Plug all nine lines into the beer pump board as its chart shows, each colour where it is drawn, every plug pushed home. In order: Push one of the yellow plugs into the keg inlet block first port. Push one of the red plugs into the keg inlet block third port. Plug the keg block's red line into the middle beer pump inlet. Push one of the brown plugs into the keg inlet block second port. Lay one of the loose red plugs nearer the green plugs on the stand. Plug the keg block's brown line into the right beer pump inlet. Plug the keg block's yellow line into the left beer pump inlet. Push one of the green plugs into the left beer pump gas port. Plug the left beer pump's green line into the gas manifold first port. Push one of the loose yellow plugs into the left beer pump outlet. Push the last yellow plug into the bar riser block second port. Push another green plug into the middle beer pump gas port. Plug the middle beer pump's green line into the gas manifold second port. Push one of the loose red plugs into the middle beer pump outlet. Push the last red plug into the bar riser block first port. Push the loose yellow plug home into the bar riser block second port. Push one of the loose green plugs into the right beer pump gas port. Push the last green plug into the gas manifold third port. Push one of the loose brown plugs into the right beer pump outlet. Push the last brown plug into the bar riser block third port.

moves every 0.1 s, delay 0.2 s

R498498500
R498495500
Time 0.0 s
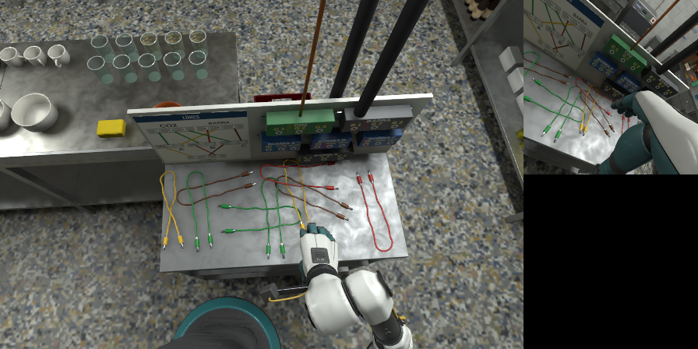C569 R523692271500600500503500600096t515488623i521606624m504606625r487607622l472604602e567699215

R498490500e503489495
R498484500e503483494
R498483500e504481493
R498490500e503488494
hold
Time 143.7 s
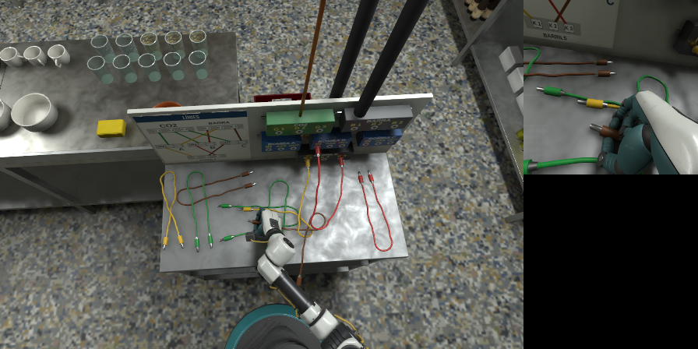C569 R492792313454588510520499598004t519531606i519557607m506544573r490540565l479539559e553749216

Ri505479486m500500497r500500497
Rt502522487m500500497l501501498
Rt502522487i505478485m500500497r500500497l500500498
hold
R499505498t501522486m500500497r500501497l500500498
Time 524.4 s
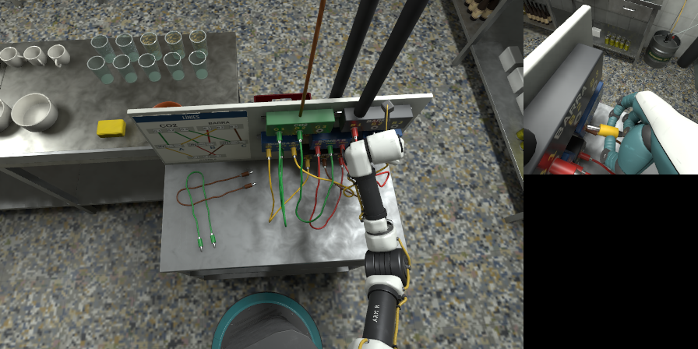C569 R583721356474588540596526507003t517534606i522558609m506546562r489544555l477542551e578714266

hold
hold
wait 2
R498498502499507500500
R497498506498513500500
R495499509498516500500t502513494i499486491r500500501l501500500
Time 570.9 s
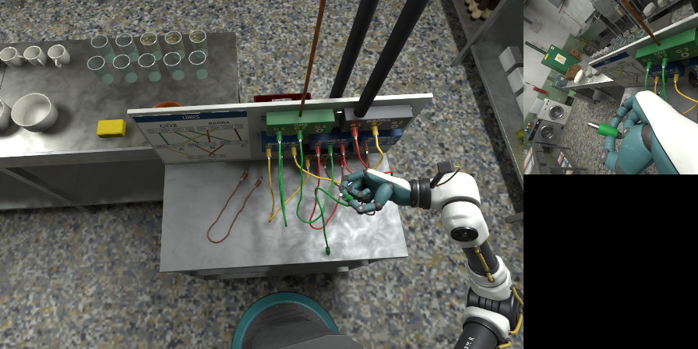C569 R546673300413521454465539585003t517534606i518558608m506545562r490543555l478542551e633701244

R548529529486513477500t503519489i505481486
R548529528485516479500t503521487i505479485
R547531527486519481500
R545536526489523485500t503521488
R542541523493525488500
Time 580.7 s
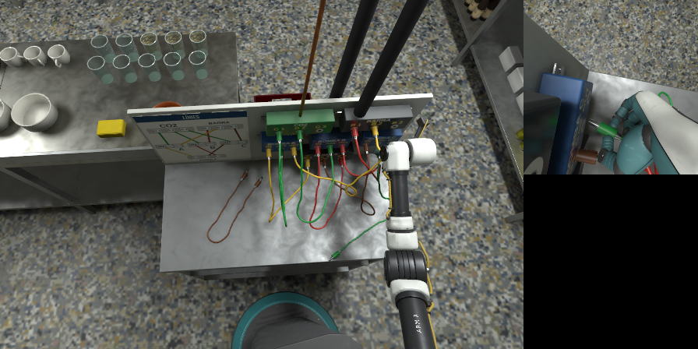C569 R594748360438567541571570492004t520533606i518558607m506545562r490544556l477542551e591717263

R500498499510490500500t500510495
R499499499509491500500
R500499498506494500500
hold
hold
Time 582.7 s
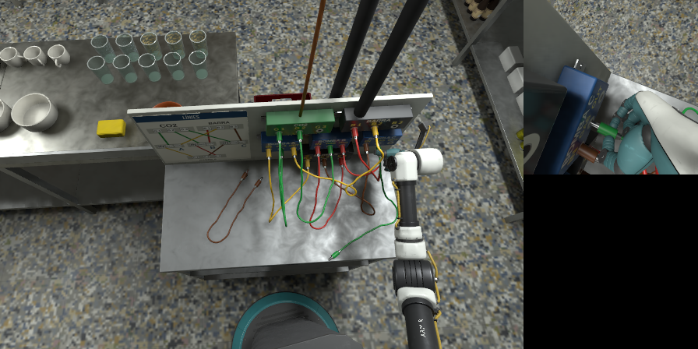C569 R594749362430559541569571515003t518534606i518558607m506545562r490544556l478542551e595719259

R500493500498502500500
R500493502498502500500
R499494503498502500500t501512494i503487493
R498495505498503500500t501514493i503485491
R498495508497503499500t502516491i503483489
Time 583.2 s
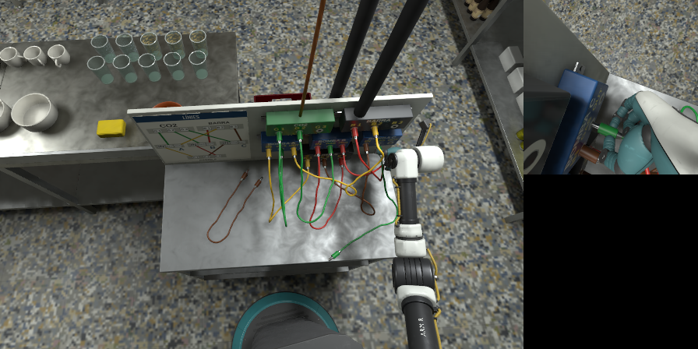C569 R594748363431560541569571511003t518534606i519559607m506545562r490544556l478542551e594718261

R497493511498503499500t503518490i503481488
R496493512498502499500t504519489i504479486
R496493512499502500500t504520488i504479485
R496493515499502500500i505479486
R496493516
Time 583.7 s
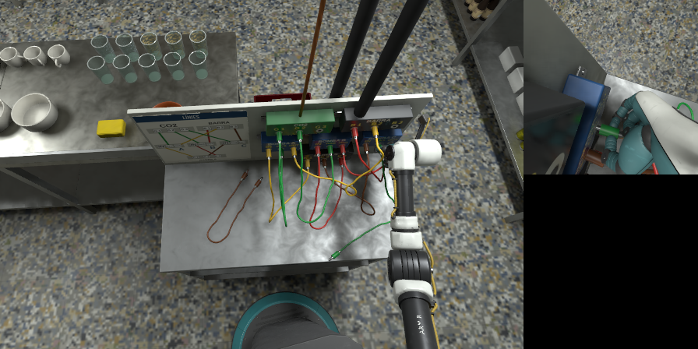C569 R594747365434563540570571504002t515535605i518559607m506545562r490544556l478542551e590713266

R496494515
R497494511
R498495504503498500500
R498495500504497500500
R498496499
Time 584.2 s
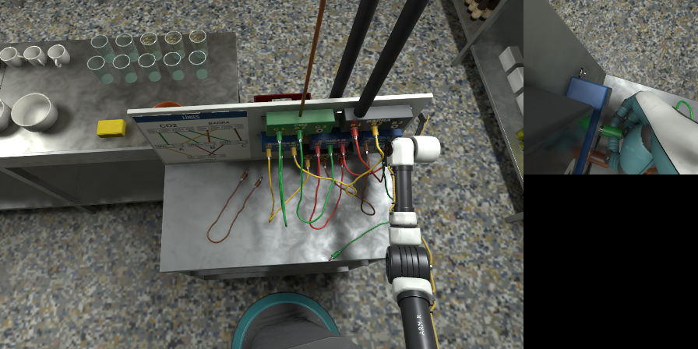C569 R594747366434563541570571502002t513536604i518559608m506545562r490544556l478542551e589711267

R497496500502498500500
hold
hold
R498496501t504515492i504483490
R499497500t501505497i501493497
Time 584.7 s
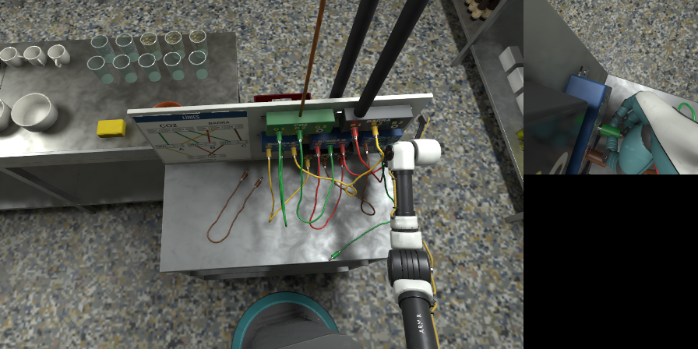C569 R594747365434562541570571506002t515535605i518559608m506545562r490544556l478542551e590714265

R499498498t500499500i500501500
R499499497500500500500t500497501i500502500
R498500496499501500500t500495500i500504499
R498500495498501500500t501492500i499506499m500499505r500498503l500498504
R498499495t502494501m500498507r500499503l500499503
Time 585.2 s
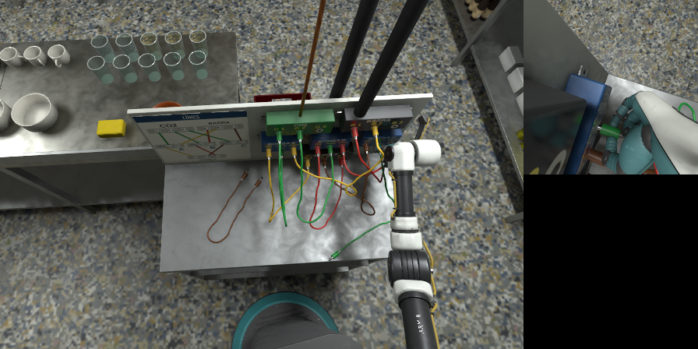C569 R594748365434562541570571505007t514532605i518563608m506545562r490544556l478542551e591715264

Rt502498501i499502500m500498507r500498506l501498506
Rm500500506r500499503l501499504
Rt501504500i500496500m500500505r500498506l501499505
Rt501505500i500495500
Ri501495500
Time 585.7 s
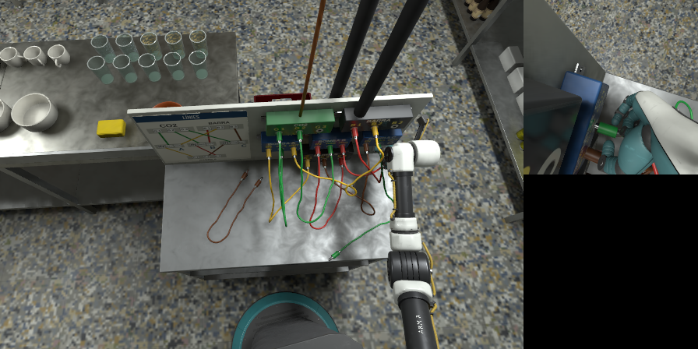C569 R594748364434563541570571504012t517528606i517566607m506543572r490541563l479539558e591715264

Ri501495500
Ri500495500
Rt500502500i499500500
Rt501502499i501496498
Rt501511494i502488493m500500498r500501498l500501498
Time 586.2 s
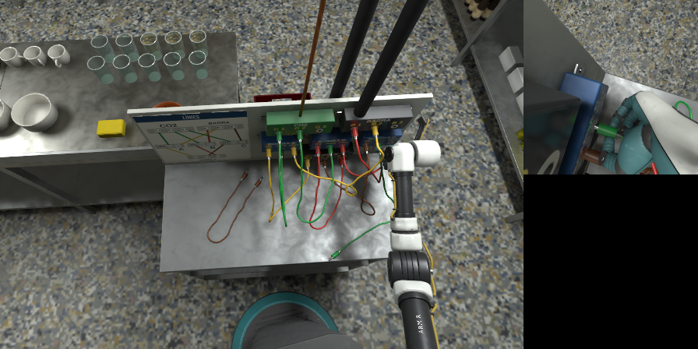C569 R594748364434563541570571504005t517532606i518561608m506543574r490540566l479539560e591715264

Rt502518489i504481488m500500497r500500497l501500497
Rt503520488i505480487m500500497r500500497l501500497
Rt503521488i505479487m500500497r500500497l501501497
Rm500500497r500500497l501500497
Rm500500497r500500497l500500498
R499498499m500500497r500501497l500500498
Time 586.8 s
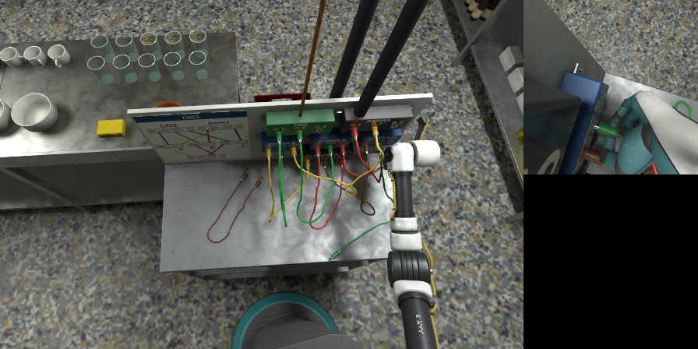C569 R594748364434563541570571504001t518535605i518558607m507543569r490540561l479540555e591715264

hold
Rm500500497r500501498l500501498
hold
hold
R499497498501502500500i505479486m500501499r500501499l500501499
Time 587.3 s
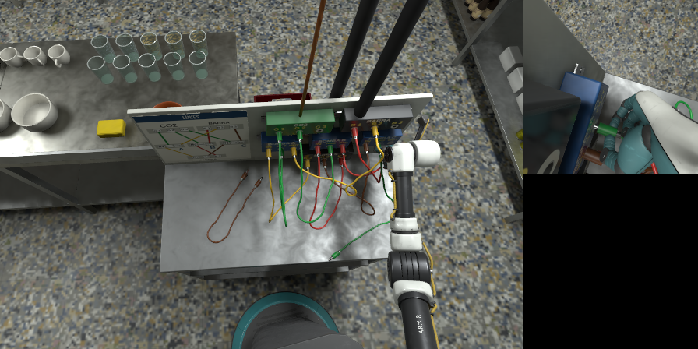C569 R594748364434563541570571504001t518535605i518558607m507543565r490541558l478540552e591715264

R498496498502504500500
R498495501501504500500
R497495505499503500500m500501499r499501499
R496494509498503500500
R495494511498503500500
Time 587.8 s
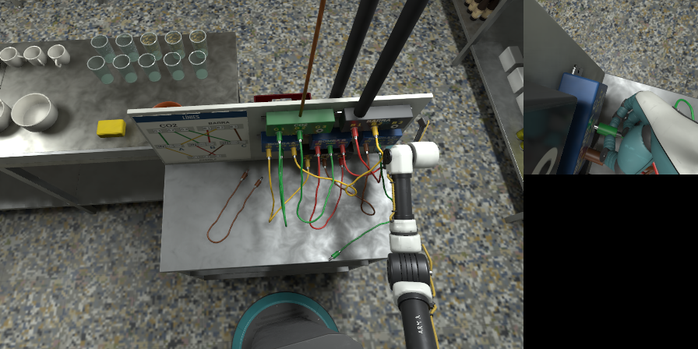C569 R594748364436563544570571502002t517535605i518559607m507544563r490542556l478541551e590716264

R494494514498502500500
R494494515499502500500
R494494515
R494494512501500499500
hold
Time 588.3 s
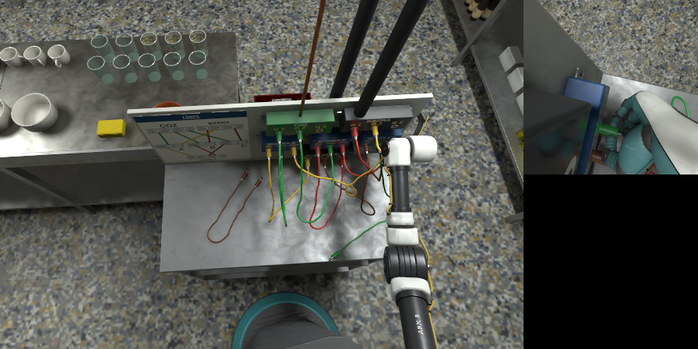C569 R594747367438565544570571494002t515536605i518559607m506545563r489543556l478541551e586710268

hold
R496495505503498500500
R497496499504497500500
R497496497503497500500
R497496498502497500500t505520488i505477485r500501500
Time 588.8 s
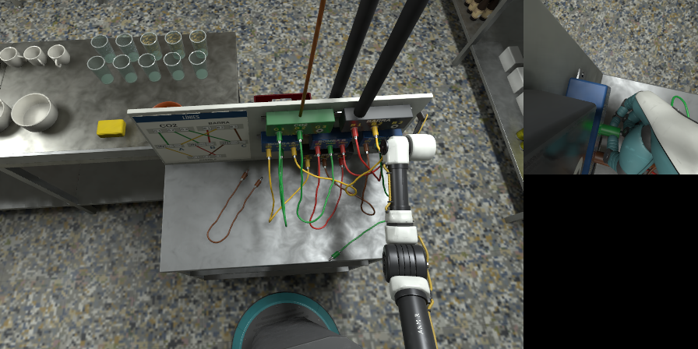C569 R594747367438565545571571496001t514536605i518560608m506545563r489543556l478541551e587712267

hold
R497496499
hold
hold
R497496499t502511495i502487494
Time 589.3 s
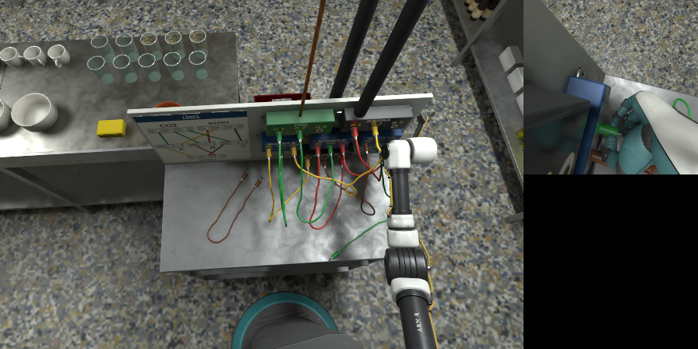C569 R594747366437564544571571499002t516536605i518559608m507545563r490543556l478541551e588714266

Rt499500500i500499500
Rt500498500i500502500
Rt500496501i500503499
Rt501493502i500505499m500499503r500499502l500500501
Rt501494501i499505499m500499506r500498505l500499504
Rm500500506r500499504l500499503
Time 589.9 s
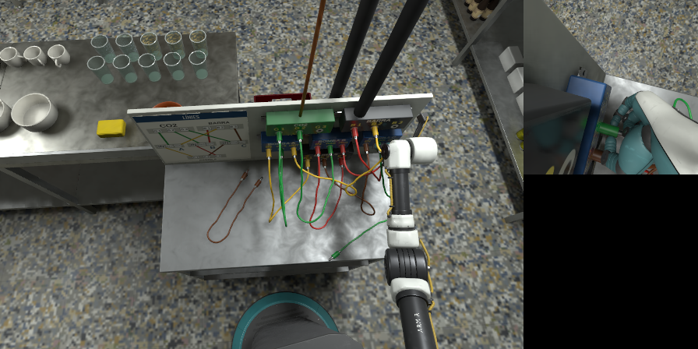C569 R593747366437563544571571500009t516531606i518565608m507545563r490543557l478542552e588714266

Rt501499500i500501500m500500506r501497505l501498505
R505494495t501500500i500499500m500500505r501498505l501500503
R516486488500501500500m500499504r500498506l501500502
R528477479500502501500m500500503r500500504l500500502
R536470470501503501500r500501501
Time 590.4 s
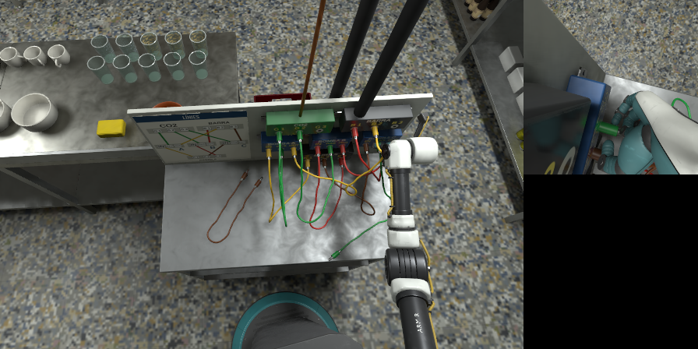C569 R595745365437564544571571499013t517527607i517567607m507544573r491539565l479540557e591714265

R535469460502502500500r500501500
R526472451503499500500l501499501
R508479445503492499500
R484487445502482498500
R465495449502473497500
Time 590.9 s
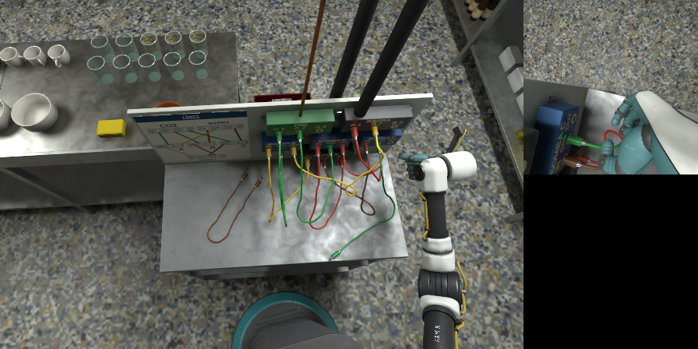C569 R609733346437562547571571502013t517528606i517567607m507544574r490540566l479539560e616718247

R456501457502467497500
R455505463503465497500
R458507466503465497500
R461510467504465497500
R463512467505465497500
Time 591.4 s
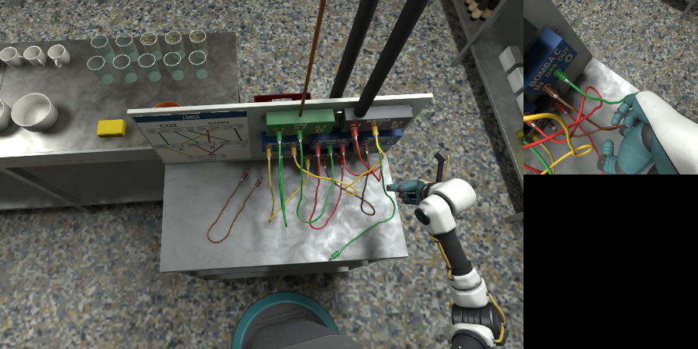C569 R590734324425565514564565540013t517528606i517567607m507544574r490540566l479539560e630716233

R466515466506466498500
R468518464507466498500
R471523461507467498500
R474530458507467498500
R478536454507467498500
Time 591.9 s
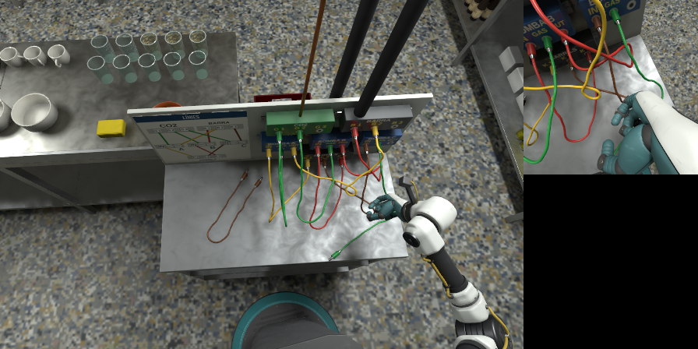C569 R575743305431569479533557575013t517528606i517567607m507544574r490540566l479539560e632719224

R483541452508468498500
R487541453509469498500
R491539458511469499500
R494532468515469501500
R497522485518472503500
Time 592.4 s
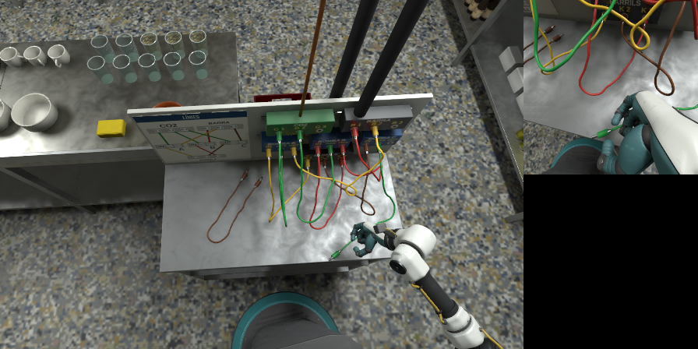C569 R568762282451576457490544589013t517528606i517567607m507544574r490540566l479539560e631725209

R499514501520475505500
R501510515521478505500
R502512521521483505500
R501518522518488504500
R500525516513492503500
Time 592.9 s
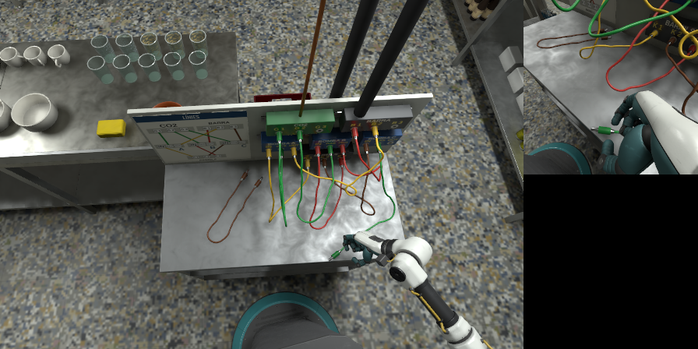C569 R569771283461586466452513587013t517528606i517567607m507544574r490540566l479539560e632724205

R498529509507496502500
R497525502503498501500
R497514500
hold
hold
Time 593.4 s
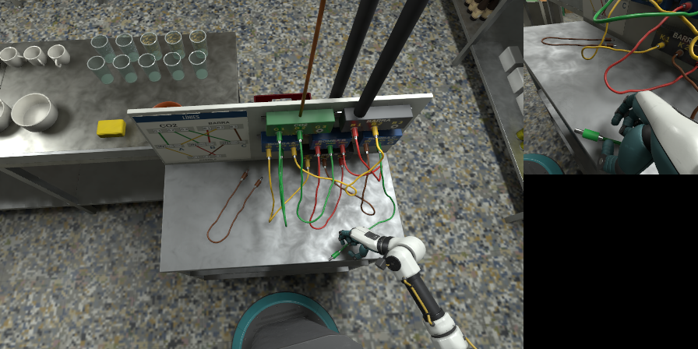C569 R569783287460588473445500583013t517528606i517567607m507544574r490540566l479539560e623732204

hold
hold
hold
R499500500
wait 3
R495505499500498500500
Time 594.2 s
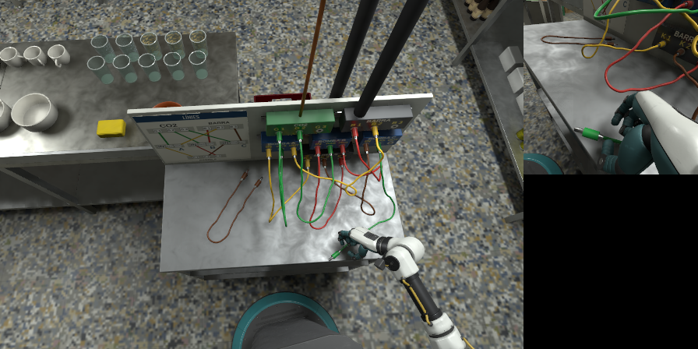C569 R569783287461588473445500583013t517528606i517567607m507544574r490540566l479539560e623733204

R491512497500497500500
R489517495500496500500
R489517495501496500500
R489515495
R490512495
R493508495
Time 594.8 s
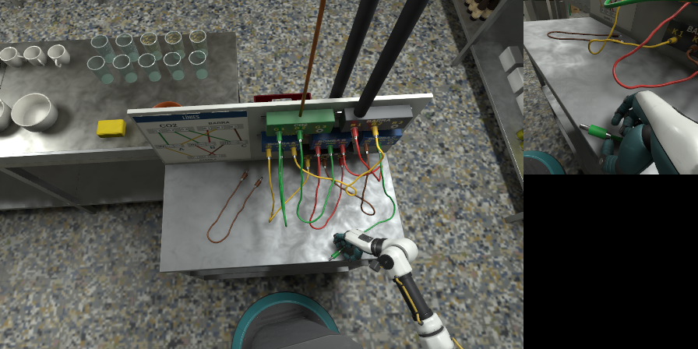C569 R565790286462588472440500580013t517528606i517567607m507544574r490540566l479539560e615738203

R495505496
R497502498
hold
Rt500499501
Rt500504501i500495501
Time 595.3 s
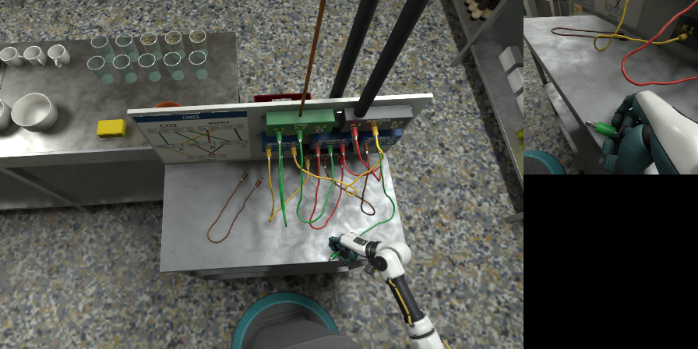C569 R563793284462588472440499580012t517528606i517567607m507544574r490540566l479539560e612740202

hold
Ri501495500
Ri501495500
Rt500501500i501495500
Rt500498500i500499500
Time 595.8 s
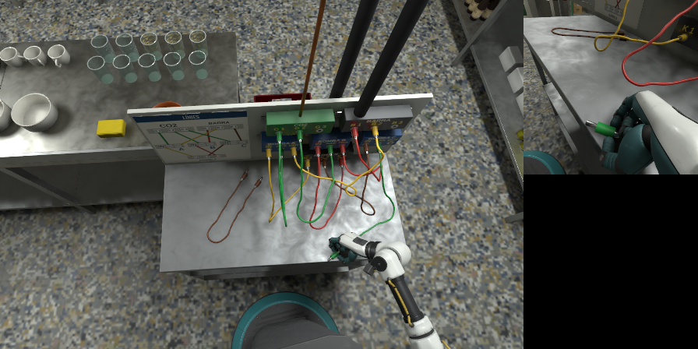C569 R562793284462588472440499580006t518532606i518562608m507544574r490540566l479539560e612740202

Rt500508497i501491496m500500498r500501498l500501499
Rt501517491i503484490m500500497r500500497l500500497
Rt502523487i504479486m500500497r500500497
Rm500500497r500500497l501500497
Rm500500497r500500497
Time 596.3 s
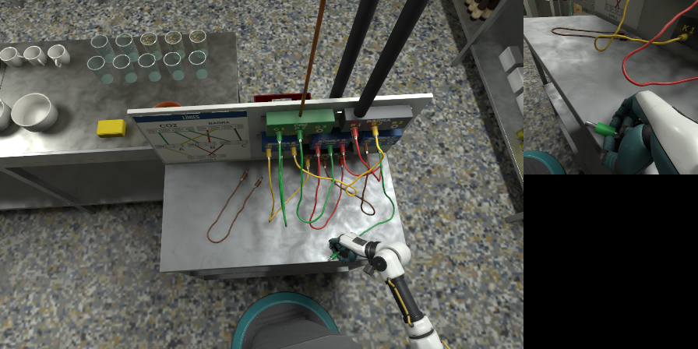C569 R562793284462588472440499580002t518534605i518558607m507544572r490540564l479539558e612740202

Ri504479487m500500497r500500497l501501498
R499501500m500500497r500500497l500500498
hold
Rm500500497r499500497l500500498
hold
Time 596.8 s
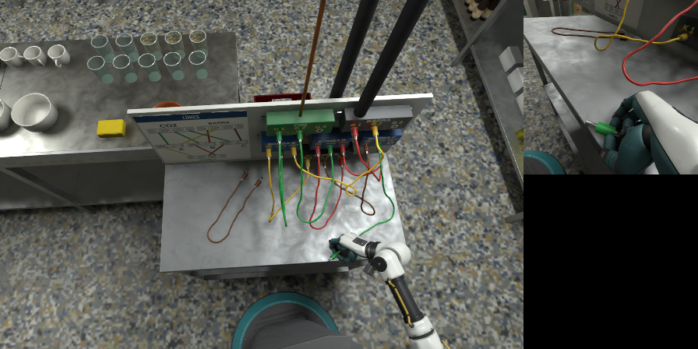C569 R562793284462588472440499580002t518535605i519558607m507544566r490540559l479539553e612740202

Rm500500497r500501498l500501498
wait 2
R505485501499501499500m500501499r499502499l500501499
R512468501497503498500
R518452497494505496500t502519488i504480487
R521448491490508493500t502520488r500501499l500501500
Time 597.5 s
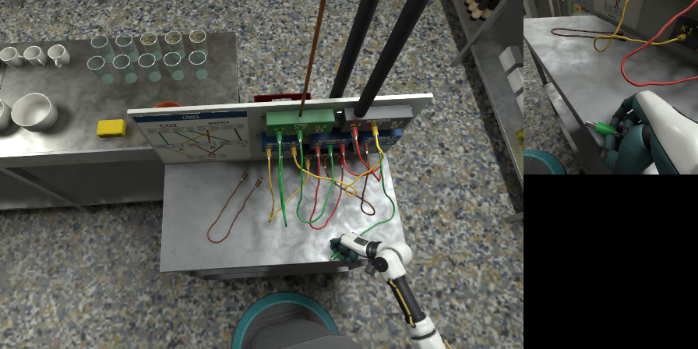C569 R565788284462588472441501581002t518535605i518558607m507545563r490542556l478541551e617737202

R517445489487511491500t503521487i505479485
R510445492487514490500
R500443504491518490500
R493440518496521492500
R489437531501523495500
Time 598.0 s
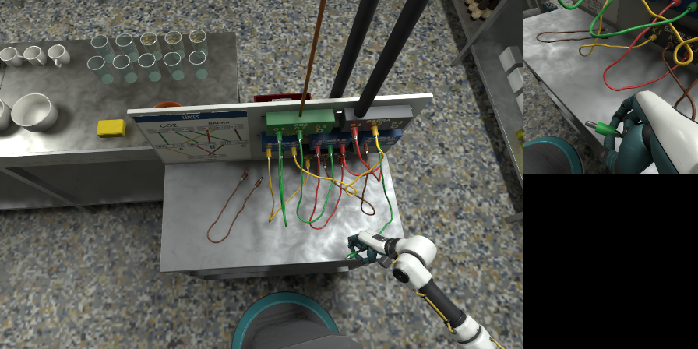C569 R572762281469588464460523589002t518535605i518558607m507545563r490543556l478542551e639716208

R488438537505523499500
R488440540508523502500
R488441540509524504500
R487440539509524507500
R485442538509525510500
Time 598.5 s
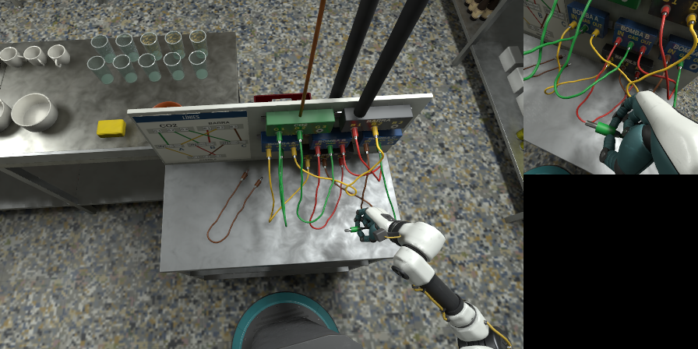C569 R567733299459590485498515599002t518535605i518558607m507545563r490543556l478542551e628724222

R483449536506525513500
R479459535503525516500
R473476532499524516500
R468492530496523515500
R465506528492523511500
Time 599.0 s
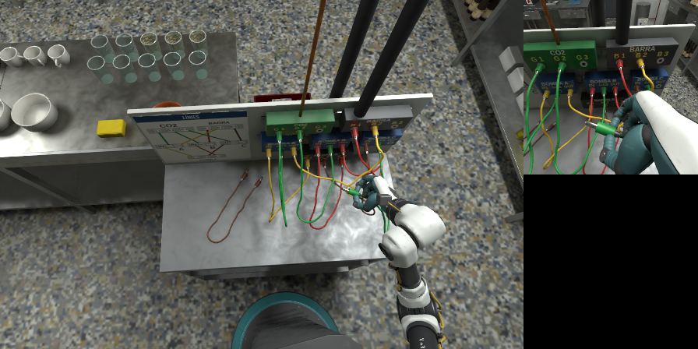C569 R558710318440579513536512593002t518535605i518558607m507545563r490543556l478542551e592735243

R465515528490524506500
R474514527489526500500
R486506526490528495500
R497498525491529492500
R501497524492529493500
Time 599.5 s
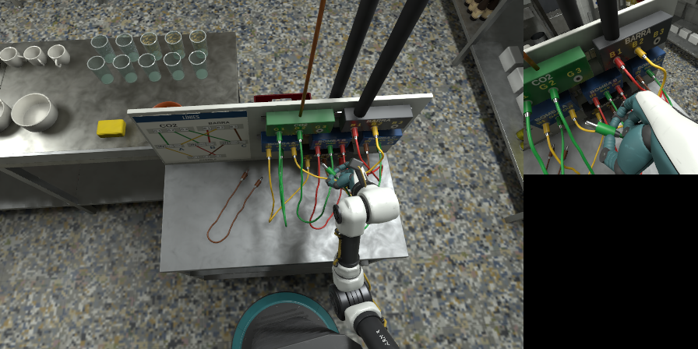C569 R545714332441576527568529567002t518535605i518558607m507545563r490543556l478542551e552731249

R499500522492529494500
R494504521492528495500
R488508520493526496500
R486511521494522497500t502516491i504482489
R487512521496517497500t501512494i503486492m500501498r500501499l500500499
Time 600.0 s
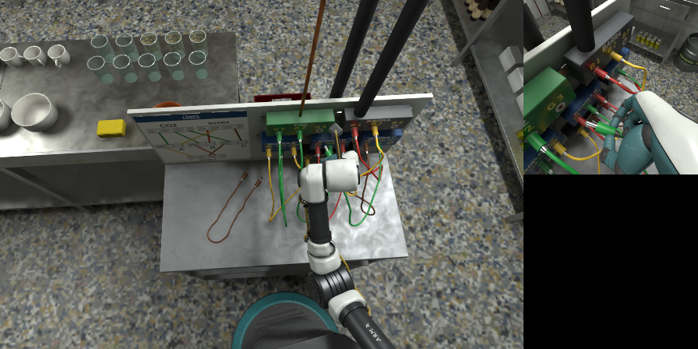C569 R545715344464585539593528525002t518535605i518558607m507545563r490543556l478542551e540718257

R491511521498511498500t500509496i502489494m500500499
R494508515499506499500
R498503507t501511495i503487493m500500501l501500501
Rt502513493i503486491m500500501r500500501
Rt502510495i501489493
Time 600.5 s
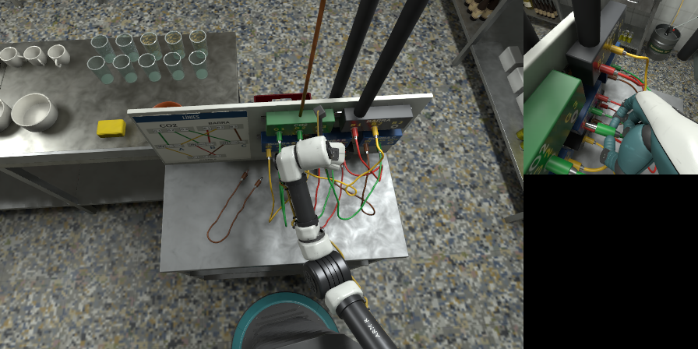C569 R541720353474588540596526506003t517534606i520559608m507545562r490544555l478542550e538710262

hold
Ri500489494
hold
R498498498
hold
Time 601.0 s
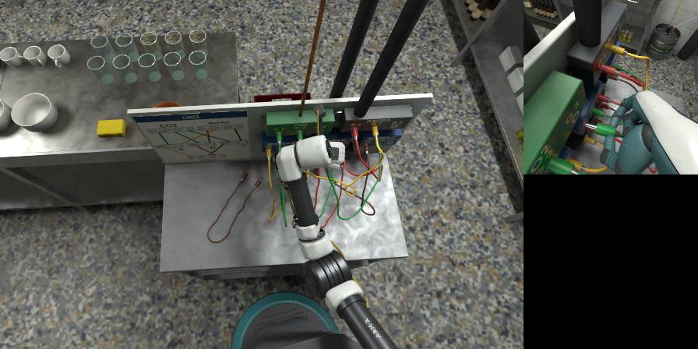C569 R541720353473588540596526506003t517534606i518559608m507545562r490544556l478542551e538710262

hold
hold
hold
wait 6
R500499506502504500500
R500500512504508500500
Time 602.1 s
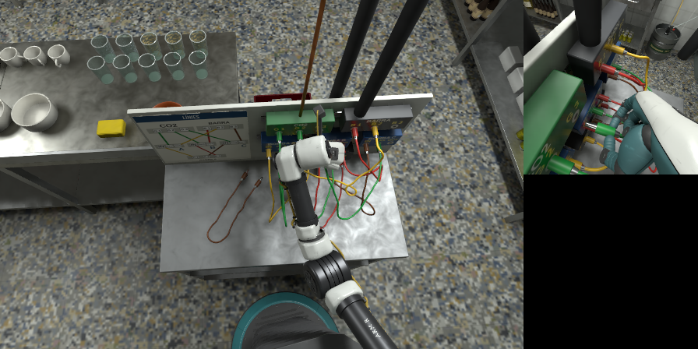C569 R541720352473588540596526506003t518534606i518559608m507545562r490544556l478542551e538710261

R500499511503507500500
hold
R499498501
R499497501
R499497502501500500500
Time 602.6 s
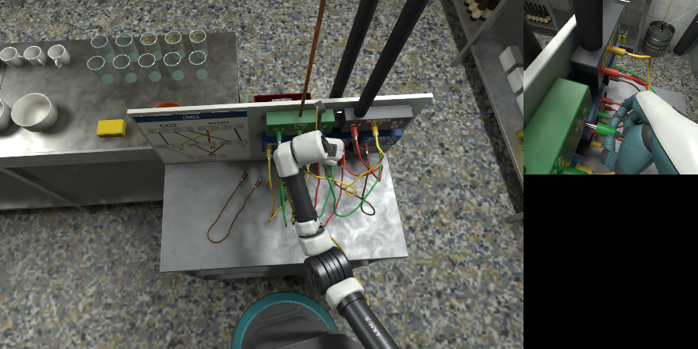C569 R541721357476586545596526500003t518534606i518559608m507545562r490544556l478542551e538708263

R499497503
R499499502
R499498501
hold
hold
